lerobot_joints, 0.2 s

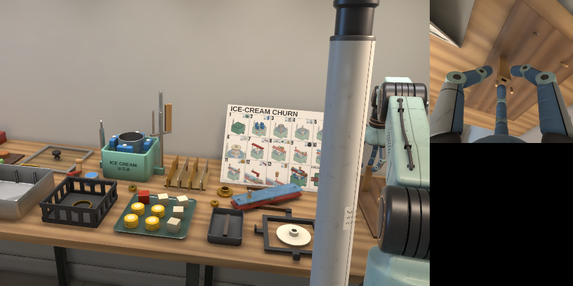R joints 37 59 42 5 72 77, 535 -412 118, 0 0 -100, -43 -90 0, 36, tips 0 -26 147, 22 13 146, -22 13 147. Torso joints 261. Base. Camera -418 513 679, 87 -30 -39, -31 -95 5
{"j1.pos": 36.7, "j2.pos": 59.3, "j3.pos": 41.9, "j4.pos": 5.3, "j5.pos": 71.7, "j6.pos": 77.1, "grip.pos": 25, "thumb_x.pos": 0.0, "thumb_y.pos": -25.6, "thumb_z.pos": 146.9, "index_x.pos": 22.5, "index_y.pos": 13.2, "index_z.pos": 146.3, "middle_x.pos": -22.4, "middle_y.pos": 13.2, "middle_z.pos": 146.6, "t1.pos": 261.0, "forward.pos": 0.0, "left.pos": 0.0, "turn_left.pos": 0.0}

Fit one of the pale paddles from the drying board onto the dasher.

{"j1.pos": 36.6, "j2.pos": 60.0, "j3.pos": 42.2, "j4.pos": 5.3, "j5.pos": 70.7, "j6.pos": 77.7, "grip.pos": 16, "thumb_x.pos": 0.0, "thumb_y.pos": -15.6, "thumb_z.pos": 146.9, "index_x.pos": 15.5, "index_y.pos": 8.7, "index_z.pos": 146.3, "middle_x.pos": -14.9, "middle_y.pos": 8.7, "middle_z.pos": 146.6, "t1.pos": 261.0, "forward.pos": 0.0, "left.pos": 0.1, "turn_left.pos": 0.0}
